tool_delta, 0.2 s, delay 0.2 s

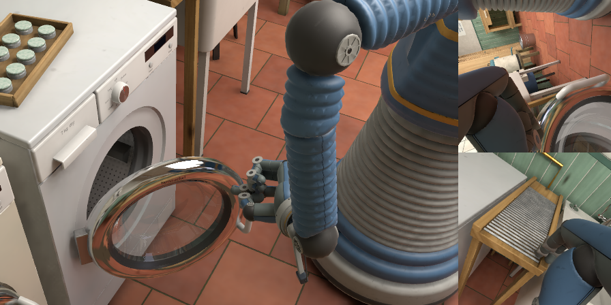R 40 686 1477, 0 100 0, -91 0 41, 154, tips 26 -17 196, 37 167 199, 7 168 200, -22 168 194. L 89 965 869, -79 39 47, -53 -6 -85, 0, tips 37 -69 129, 32 -76 198, 10 -70 120, -18 -65 107. Camera 1583, 5 70 72, 100 -7 0

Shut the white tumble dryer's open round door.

R500500500500500500500 L524462536518486529500t500499500i500500500m500500500r500500500
